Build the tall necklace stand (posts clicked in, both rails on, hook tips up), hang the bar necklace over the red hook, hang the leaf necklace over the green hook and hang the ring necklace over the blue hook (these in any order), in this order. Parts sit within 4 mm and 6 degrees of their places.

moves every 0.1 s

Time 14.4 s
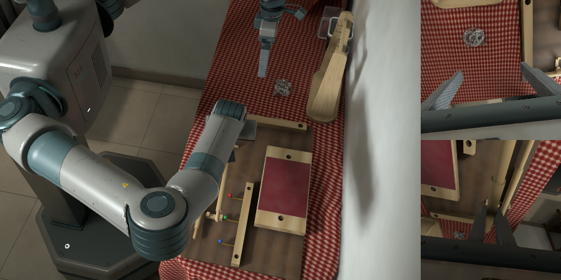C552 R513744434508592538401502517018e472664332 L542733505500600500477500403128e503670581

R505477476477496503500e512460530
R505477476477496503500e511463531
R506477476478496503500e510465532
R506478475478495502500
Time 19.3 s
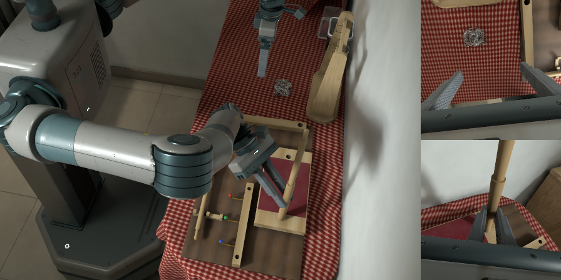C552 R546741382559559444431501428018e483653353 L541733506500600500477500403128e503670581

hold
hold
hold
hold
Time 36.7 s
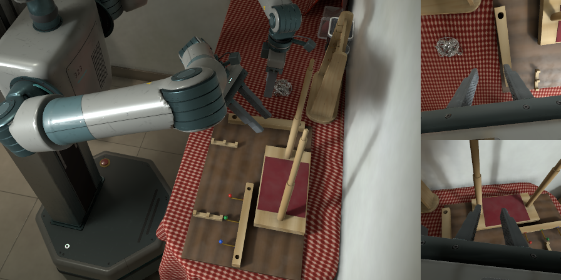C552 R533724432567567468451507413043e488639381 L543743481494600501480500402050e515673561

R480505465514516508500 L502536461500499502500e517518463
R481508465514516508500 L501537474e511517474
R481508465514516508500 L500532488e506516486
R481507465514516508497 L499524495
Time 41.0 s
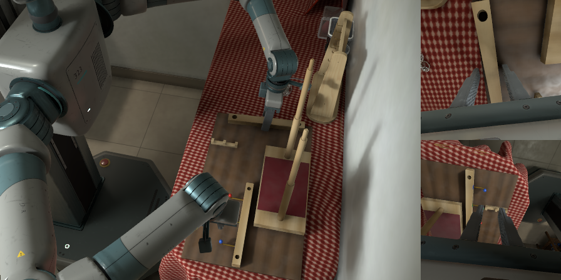C552 R497738367506597525402500521033e425669298 L543770471493600501484500401050e520688550

L499499501500499500460
L499499501500499500460
L499499501500500500460
L499499501500500500490
L499499501500500500490
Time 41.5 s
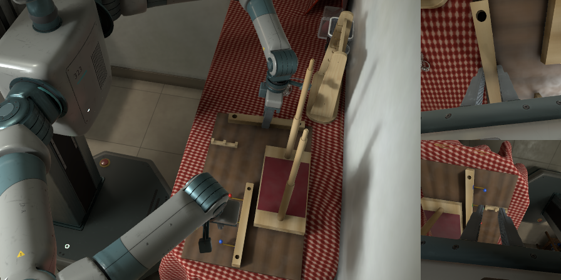C552 R497738367506597525402500521033e425669298 L543770471493600501484500401027e520688550

L499499500500500500490
hold
hold
L499499501
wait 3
L499491501
L499481501
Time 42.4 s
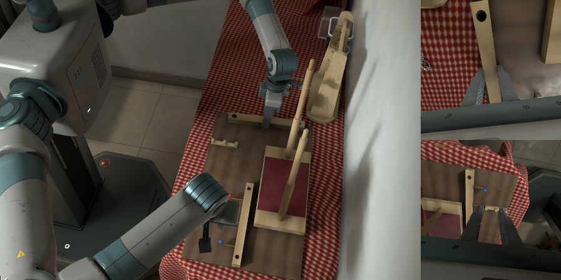C552 R497738367506597525402500521033e425669298 L543769471493600501484500401027e520688550

L500465500500498500500
L500453500500495500500
Re502499501 L500442500500490500500e500469502
L499435501500486500500e499464501
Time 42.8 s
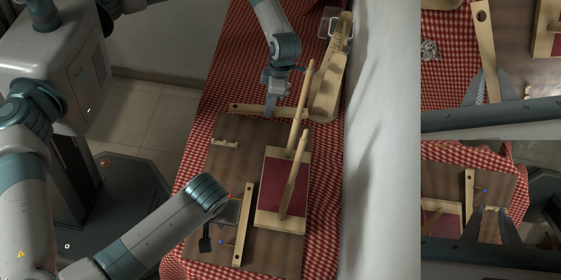C552 R497738367506597525402500521033e425668298 L543753471493600500491500400027e520681551

L499431500500483500500
L499430500500482500500
L499431500500482500500
L499431500500482500500
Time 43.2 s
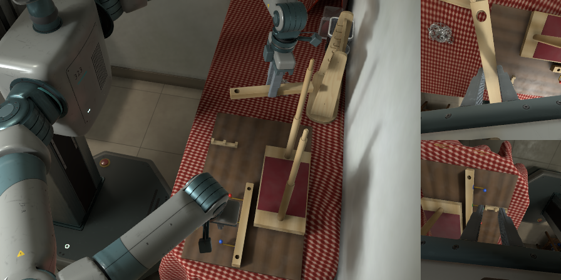C552 R497738367506597525402500521033e425668298 L543729471493600499513500401027e518668552

R499499501 L499431500500482500500
L499431500500482500500e495462494
L499431500500482500500
L500431501500482500500
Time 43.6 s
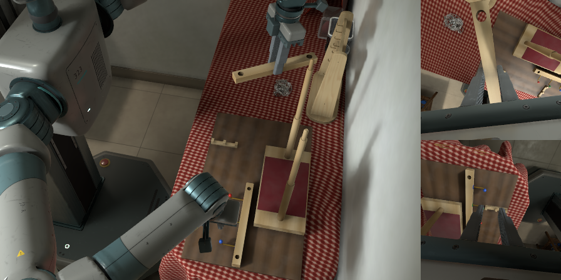C552 R497738367506597525402500521033e425668298 L543705471494600497534499406027e516655551

L499431501500481500500
L499431501500482500500e489456488
L499431500500482500500e485450487
L499431499500482500500e480445485
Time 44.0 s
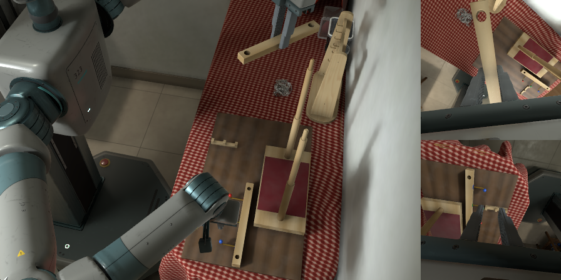C552 R497738367506597525402500521033e425668298 L543685471494600496551500414027e512640548

L500432495500480499500e481448479
L501436487500479499500e480449471
L503449471500479499500e485455458
L505464454500479500500e491466446
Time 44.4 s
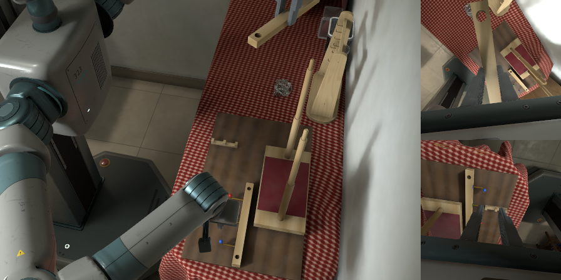C552 R497738367506597525402500521033e425668298 L543661465495600494573500432027e505623540

L507480441500479499500e499479437
L508490435500480499500e502488433
L508495433500481499500
L508496434500481499500
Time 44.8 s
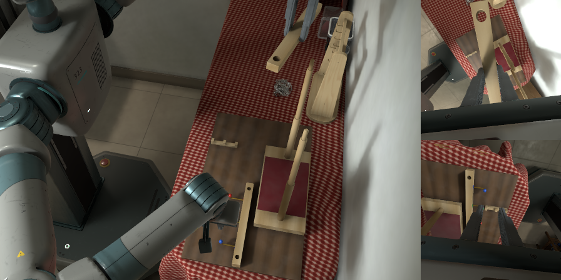C552 R497738366506597525402500521033e425668298 L546657442497600494587500451027e504616518

L507496435499481499500
L507496438499482499500
L506498446499485499500
L505501456500488499500
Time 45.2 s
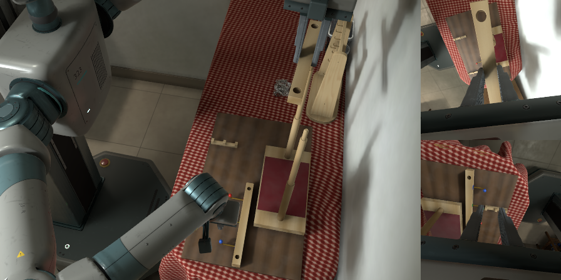C552 R497738366506597525402500521033e425668298 L548656423498600493595500468027e502618493

L504506467500491499500
L503510474500493499500
L502511479499495499500
L501511483499497500500
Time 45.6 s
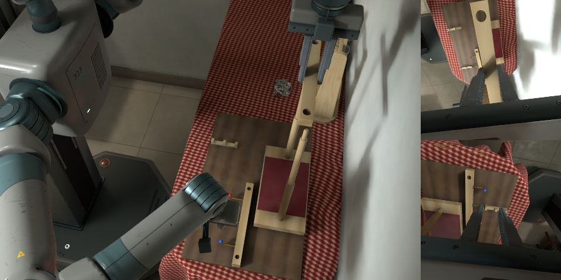C552 R497738367506597525402500521033e425668298 L550660411499600493598499478027e501621480

L500508489
L499504496500499500500
hold
hold
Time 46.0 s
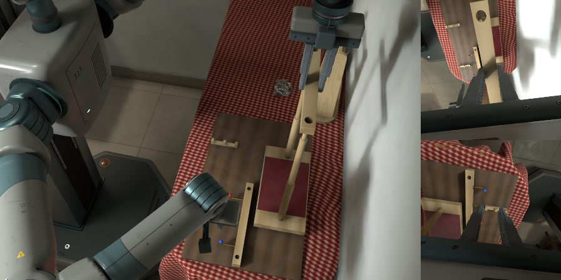C552 R497738367506597525402500521033e425668298 L550661409499600493598499479027e500623476

hold
hold
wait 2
L497500503
hold
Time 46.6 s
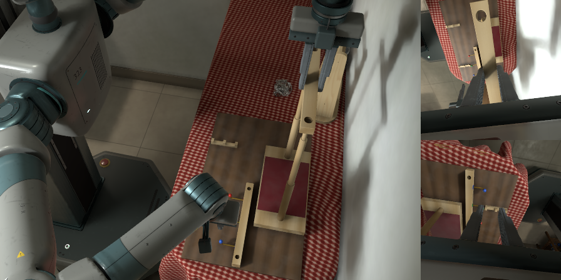C552 R497738366506597525402500521033e425668298 L550662409499600493598499479027e500623477

L498499503
hold
hold
hold
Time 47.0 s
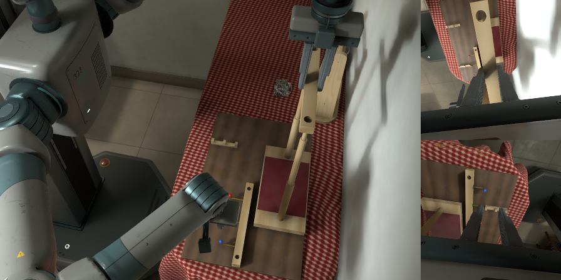C552 R497738367506597525402500521033e425668298 L550661409499600493598499479027e501623477

L499504499
L499509497
L499515497
L499517499
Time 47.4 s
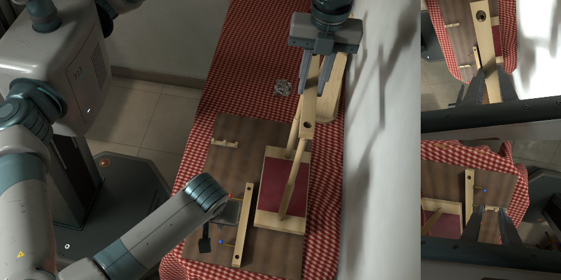C552 R497738366506597525402500521033e425668298 L550665408499600494598499479027e501624477

L499519501499500501500
L499519503
L499518503
L498516502e504504504
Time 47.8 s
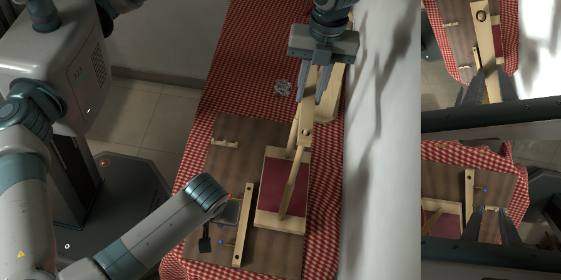C552 R497738367506597525402500521033e425668298 L550672408498600493598500479027e504626481

L498510501e502503500
hold
hold
hold
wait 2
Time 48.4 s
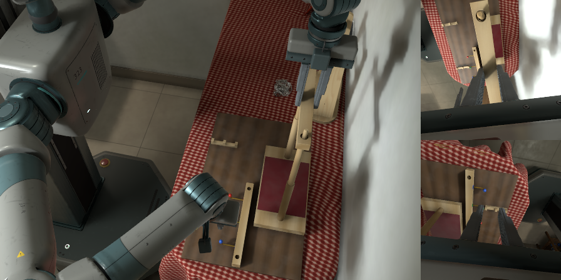C552 R497738367506597525402500521033e425668298 L550674408498600493598500479027e505626482

L499507502
L499516502
L499530502
L499540502
